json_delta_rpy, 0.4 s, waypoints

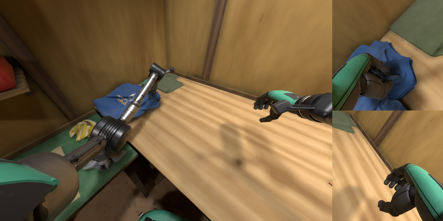R 533 -211 983, 29 5 -96, 94 16 29, 38, tips 15 20 124, 21 73 125, 4 73 125, -13 74 122, -28 76 110. L 695 302 885, 3 5 -100, -61 -79 -6, 2, tips 16 -43 122, 21 -60 125, 4 -61 124, -13 -59 122, -28 -59 110. Base. Head 17 34. Camera 148 26 1283, 70 24 -67, 29 -96 -4

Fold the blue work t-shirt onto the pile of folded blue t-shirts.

{"right": {"position": {"x": -0.2, "y": 0.6, "z": -0.3}, "thumb": {"thumb_x": 0.1, "thumb_y": -0.4, "thumb_z": -0.1}, "index": {"index_x": 0.0, "index_y": -0.1, "index_z": 0.0}, "middle": {"middle_x": -0.3, "middle_y": -0.4, "middle_z": -0.1}, "ring": {"ring_x": 0.0, "ring_y": 0.4, "ring_z": 0.0}, "little": {"little_x": 0.0, "little_y": 0.2, "little_z": 0.0}}, "left": {"position": {"x": 0.0, "y": -0.5, "z": 0.0}, "rotation": {"roll": -0.3, "pitch": 0.0, "yaw": -0.3}, "grip": 0.52, "thumb": {"thumb_x": -0.7, "thumb_y": 28.7, "thumb_z": 2.8}, "index": {"index_x": 0.3, "index_y": -18.8, "index_z": 0.3}, "middle": {"middle_x": 0.1, "middle_y": -18.8, "middle_z": 1.3}, "ring": {"ring_x": 0.2, "ring_y": -20.0, "ring_z": -0.3}, "little": {"little_x": 0.5, "little_y": -20.8, "little_z": -0.3}}, "base": {"forward": 0.1, "left": 0.0, "turn_left": 0.0}}
